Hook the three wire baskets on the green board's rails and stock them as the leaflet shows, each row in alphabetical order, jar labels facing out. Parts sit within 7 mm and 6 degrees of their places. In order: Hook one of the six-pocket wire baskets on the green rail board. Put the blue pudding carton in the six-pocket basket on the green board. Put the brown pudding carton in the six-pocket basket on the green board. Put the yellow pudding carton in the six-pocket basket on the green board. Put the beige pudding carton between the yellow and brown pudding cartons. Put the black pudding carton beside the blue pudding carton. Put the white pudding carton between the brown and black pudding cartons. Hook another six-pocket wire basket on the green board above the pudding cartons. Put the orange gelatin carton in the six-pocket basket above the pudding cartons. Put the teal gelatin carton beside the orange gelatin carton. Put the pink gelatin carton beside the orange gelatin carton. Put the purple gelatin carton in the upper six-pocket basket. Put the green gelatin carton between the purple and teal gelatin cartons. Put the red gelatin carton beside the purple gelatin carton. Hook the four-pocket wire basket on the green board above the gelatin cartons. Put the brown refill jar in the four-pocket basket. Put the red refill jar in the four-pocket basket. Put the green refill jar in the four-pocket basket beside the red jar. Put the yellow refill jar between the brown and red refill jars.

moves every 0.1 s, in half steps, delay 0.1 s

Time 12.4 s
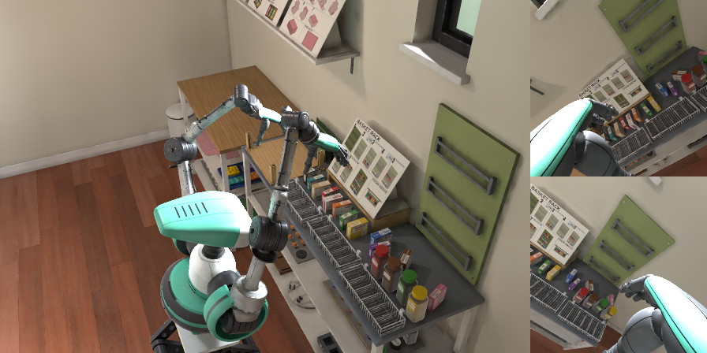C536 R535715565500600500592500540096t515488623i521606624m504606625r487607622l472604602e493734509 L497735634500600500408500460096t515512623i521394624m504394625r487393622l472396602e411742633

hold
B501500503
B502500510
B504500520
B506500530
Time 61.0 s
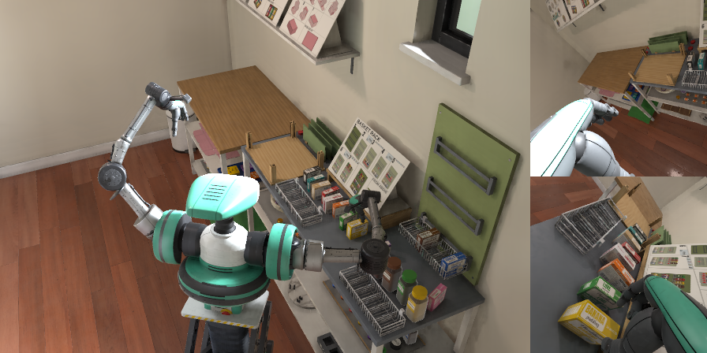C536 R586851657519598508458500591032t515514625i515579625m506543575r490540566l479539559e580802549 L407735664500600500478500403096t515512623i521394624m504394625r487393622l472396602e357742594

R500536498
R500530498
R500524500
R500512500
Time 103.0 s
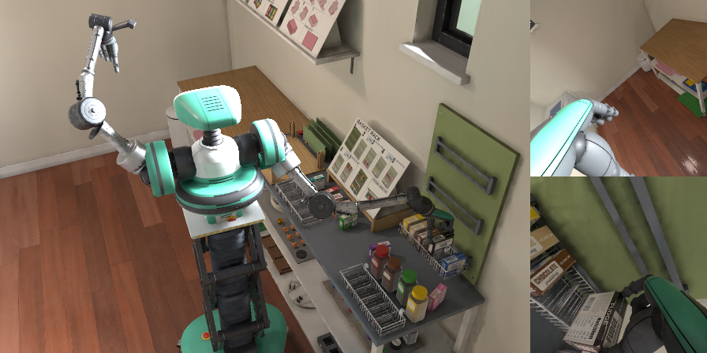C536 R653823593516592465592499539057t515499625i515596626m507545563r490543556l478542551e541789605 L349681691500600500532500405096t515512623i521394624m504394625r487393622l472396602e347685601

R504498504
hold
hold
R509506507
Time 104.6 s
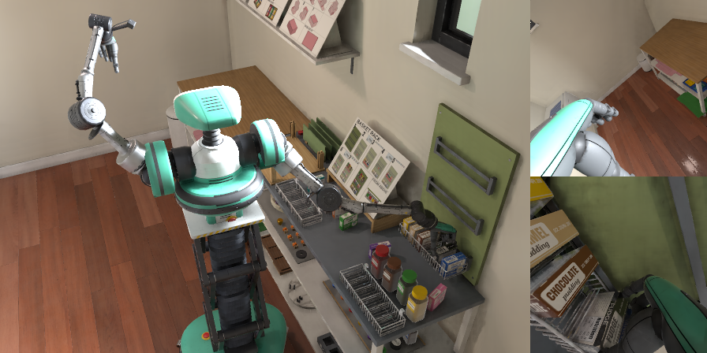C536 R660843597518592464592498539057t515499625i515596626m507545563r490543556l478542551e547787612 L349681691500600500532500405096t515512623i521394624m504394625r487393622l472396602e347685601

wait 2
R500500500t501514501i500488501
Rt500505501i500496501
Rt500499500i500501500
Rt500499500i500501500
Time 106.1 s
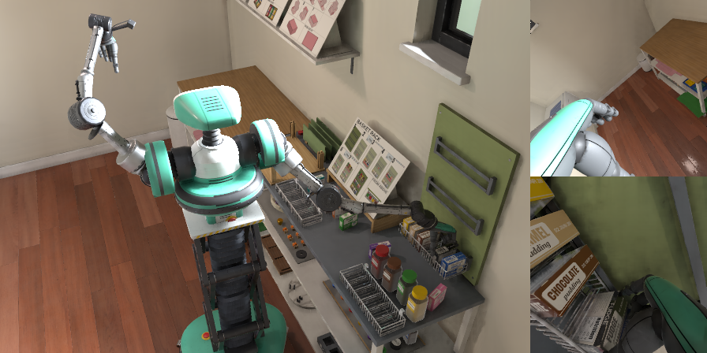C536 R659843597518592464592497539068t515490624i515604624m507543572r490540562l478540556e547788612 L349681691500600500532500405096t515512623i521394624m504394625r487393622l472396602e347685601

R500482500m500500501r500500502l500500502
R500464500r500500502l500500501
R498444504r500500502
R491434509502498500500e489506489
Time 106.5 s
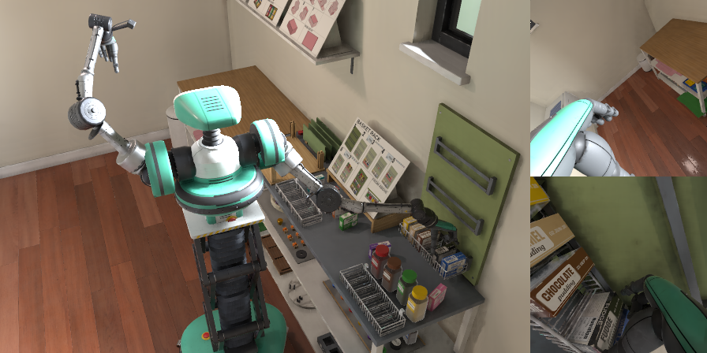C536 R659839597518591464592497540069t515490624i515604624m507543574r490540565l479539559e547788611 L349681691500600500532500405096t515512623i521394624m504394625r487393622l472396602e347685601

R480442520502486502500
R470456531502474502500
R464470538502466502500
R459482542502464502500
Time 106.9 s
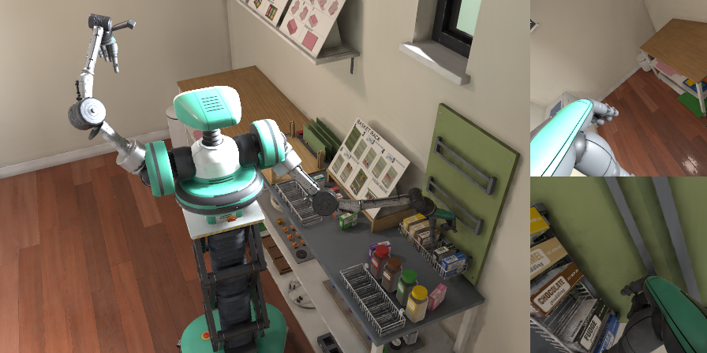C536 R656827601521592467588497548069t515490624i515604624m507543574r490540566l479539559e543790608 L349681691500600500532500405096t515512623i521394624m504394625r487393622l472396602e347685601

R459490542502462502500
R459494544504462502500
R459498544504462504500
R457500543502460504500
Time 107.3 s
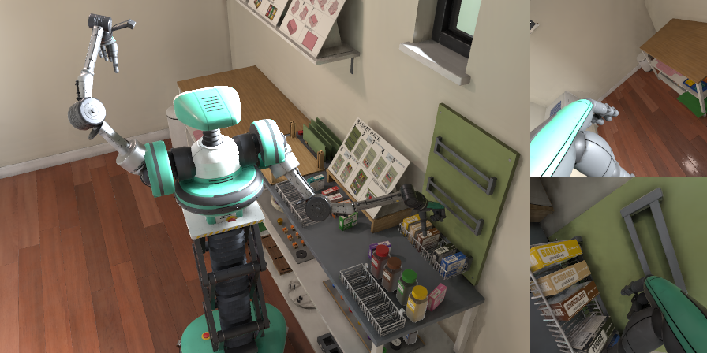C536 R647824610529592474571497570069t515490624i515604624m507543574r490540566l479539559e536793604 L349681691500600500532500405096t515512623i521394624m504394625r487393622l472396602e347685601

R457502543502460504500
R459504544502462502500
R459506544504462504500e488510503
R459508544504462504500
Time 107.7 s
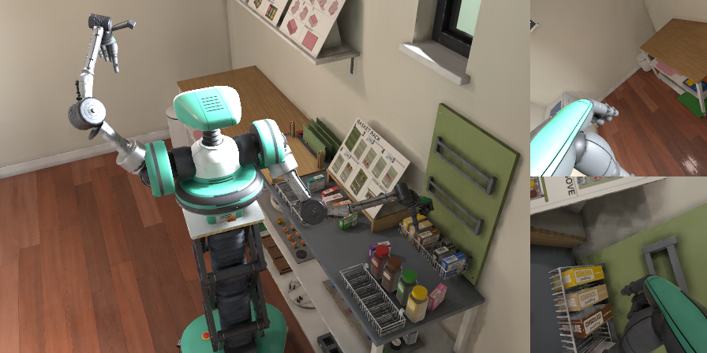C536 R638824620533593484549498587069t515490624i515604624m507543574r490540566l479539559e532795602 L349681691500600500532500405096t515512623i521394624m504394625r487393622l472396602e347685601

R459510544502462504500
R459510544500460504500
R461508544502460504500
R461510544502462504500
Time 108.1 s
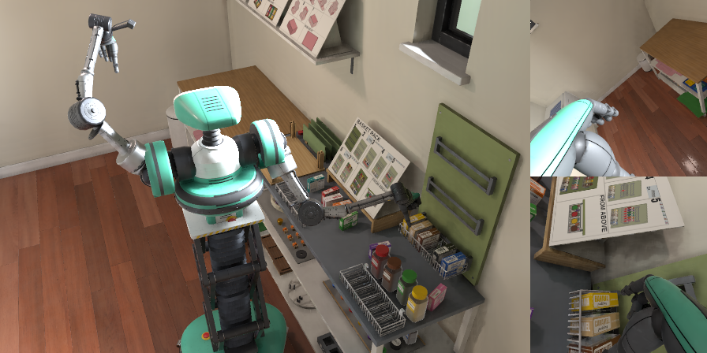C536 R629825630534594494523498597069t515490624i515604624m507543574r490540566l479539559e530797602 L349681691500600500532500405096t515512623i521394624m504394625r487393622l472396602e347685601

R461512544502462504500
R461510544500462504500
R461510544500462504500
R461510544500462504500
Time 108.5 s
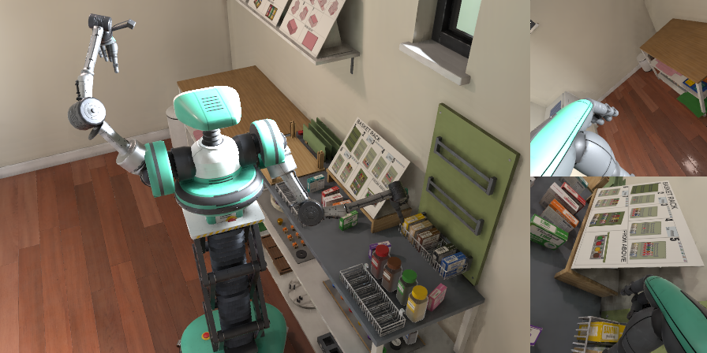C536 R621827639533594504495498600069t515490624i515604624m507543574r490540566l479539559e530797603 L349681691500600500532500405096t515512623i521394624m504394625r487393622l472396602e347685601

R461510544500462504500
R461508544500462504500
R461508542500462502500
R461510544500462502500
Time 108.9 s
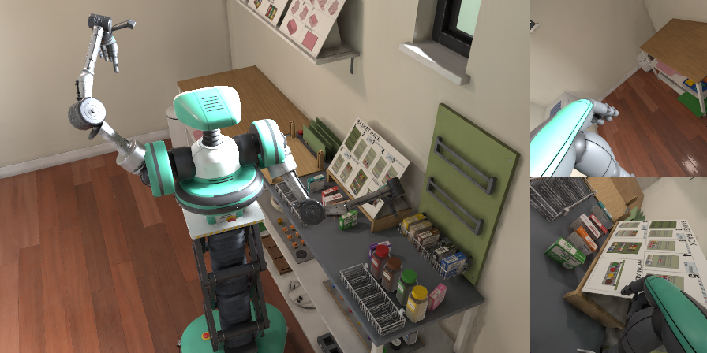C536 R612829649529595512467498594069t515490624i515604624m507543574r490540566l479539559e531797604 L349681691500600500532500405096t515512623i521394624m504394625r487393622l472396602e347685601

R461510544500462504500
R461508544498462504500
R461510544498462504500
R461510544500462504500
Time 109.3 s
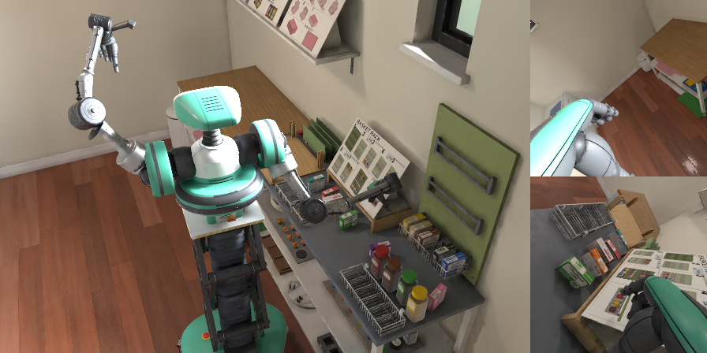C536 R603831658523596519442498581069t515490624i515604624m507543574r490540566l479539559e533797605 L349681691500600500532500405096t515512623i521394624m504394625r487393622l472396602e347685601

R463510544500464502500
R463508544498464502500e520488504
R461508544498462502500e524484505
R461508544498462502500e523488513
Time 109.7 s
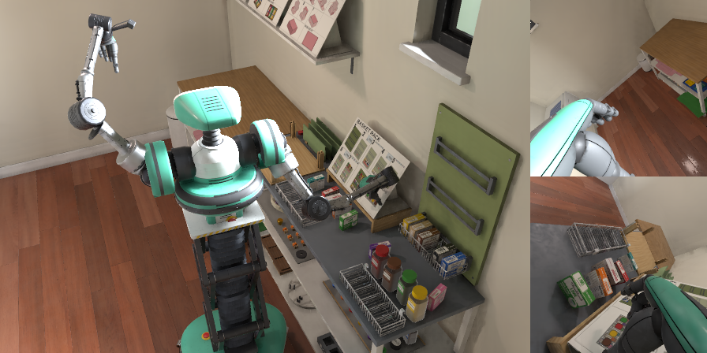C536 R595833668516596523422498562069t515490624i515604624m507543574r490540566l479539559e536796608 L349681691500600500532500405096t515512623i521394624m504394625r487393622l472396602e347685601

R461508546498462502500e527482509
R461510544498462502500e529480509
R461510544498462502500
R461508544498464502500
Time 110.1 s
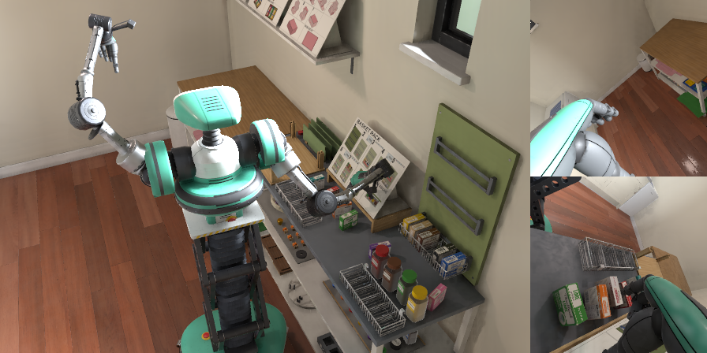C536 R586835677509597525407499538069t515490624i515604624m507543574r490540566l479539559e541792609 L349681691500600500532500405096t515512623i521394624m504394625r487393622l472396602e347685601

R463508546498464502500e532482524
R463508546498462502500e536476524
R461510544498462500500e529484531
R461512544498462500500
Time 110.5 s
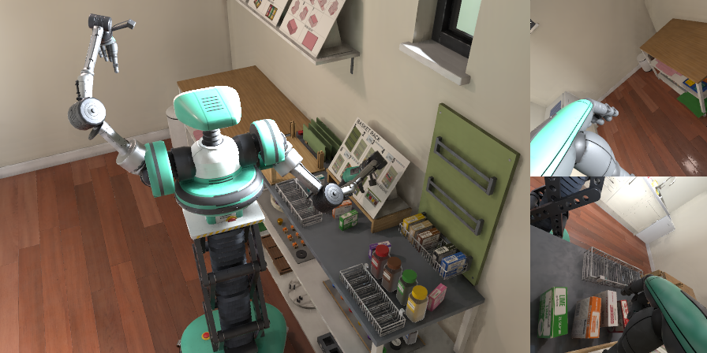C536 R577837687501597524401499511069t515490624i515604624m507543574r490540566l479539559e547789615 L349681691500600500532500405096t515512623i521394624m504394625r487393622l472396602e347685601

R461514546498462500500e523488543
R463518546498462500500e530478542
R463524542498464500500e527480545
R468530535498466500500e519490548
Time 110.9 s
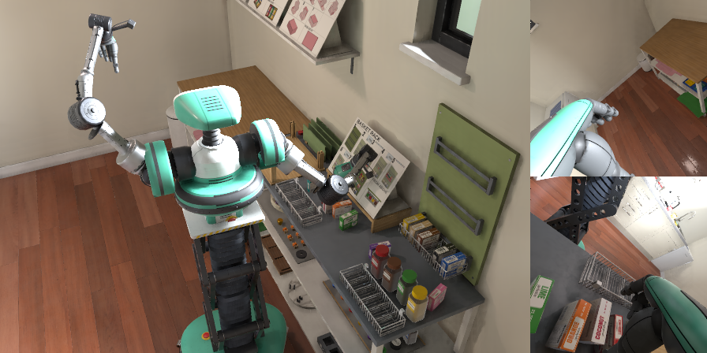C536 R569841696495597522402499482069t515490624i515604624m507543574r490540566l479539559e553786624 L349681691500600500532500405096t515512623i521394624m504394625r487393622l472396602e347684601

R477536526498474500500
R486538515500484500500
R493526505
hold
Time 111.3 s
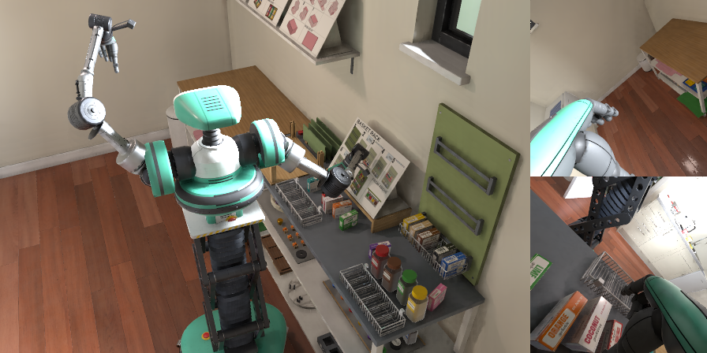C536 R563848702491598519407499464069t515490624i515604624m507543574r490540566l479539559e555785632 L349681691500600500532500405096t515512623i521394624m504394625r487393622l472396602e347684601

R500500500500500500500
R500498500
R500500500
R500514498
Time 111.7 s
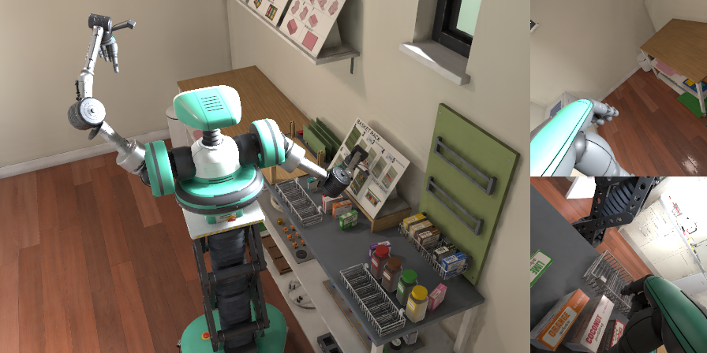C536 R563849702491598520407499463069t515490624i515604624m507543574r490540566l479539559e555785633 L349681691500600500532500405096t515512623i521394624m504394625r487393622l472396602e347684601

R498530498
R498536498
R498536498
R498530498
